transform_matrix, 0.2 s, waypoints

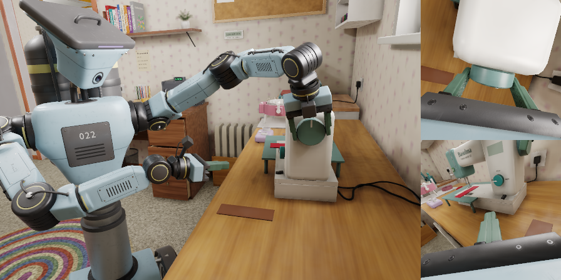R 329 365 877, 2 99 -16, 100 -2 0, 0. L 479 557 984, -16 35 -93, 60 78 19, 76. Camera 1044 13 1210, -88 38 -30, 41 91 -5
right matrix: 0.006 1.000 0.021 0.329 0.159 -0.022 0.987 0.365 0.987 -0.003 -0.159 0.877; gripper: 0.000
left matrix: -0.784 0.601 -0.156 0.479 0.527 0.776 0.346 0.557 0.329 0.190 -0.925 0.984; gripper: 0.076

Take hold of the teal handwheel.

left matrix: -0.768 0.620 -0.160 0.470 0.544 0.763 0.348 0.547 0.338 0.180 -0.924 0.985; gripper: 0.060
